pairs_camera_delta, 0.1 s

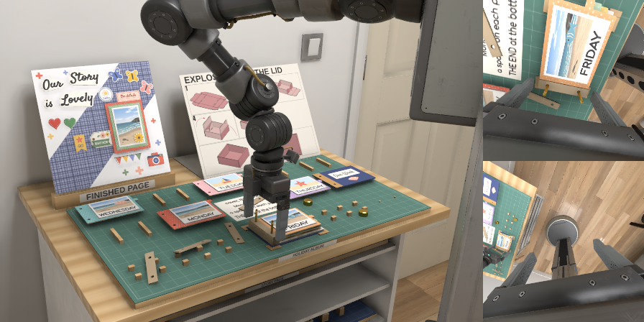R 600 -230 997, -3 93 37, 95 14 -27, 110. L 49 134 1194, -3 93 36, 54 32 -78, 110. Base. Camera 1448, 3 -93 -37

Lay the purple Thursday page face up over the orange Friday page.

R: position x=+0 y=+0 z=+0 | L: position x=+2 y=-24 z=-7 rotation rx=+0.0 ry=+0.0 rz=+0.0 | base forward=+0 left=+0 turn_left=+0.0
